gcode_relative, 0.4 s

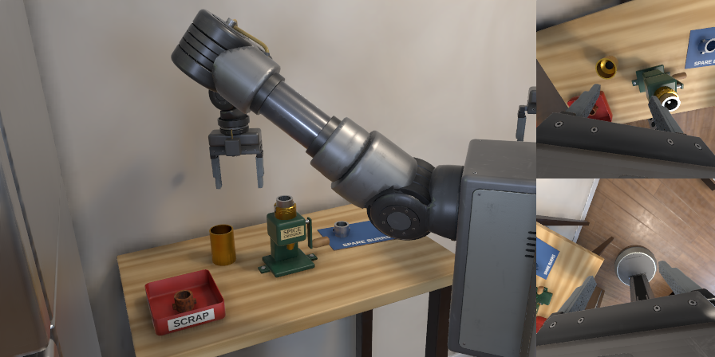R 455 30 1113, 0 0 -100, 0 -100 0, 110. L 259 657 1045, 0 -1 -100, 31 -95 1, 85. Camera -648 154 1436, 85 40 -35, 41 -91 -6

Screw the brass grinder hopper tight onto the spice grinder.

T1 G91 G1 X0.0 Y0.1 Z0.0
T2 G91 G1 X-8.3 Y43.7 Z-66.1 A0.0 B0.0 C21.2 S85.0
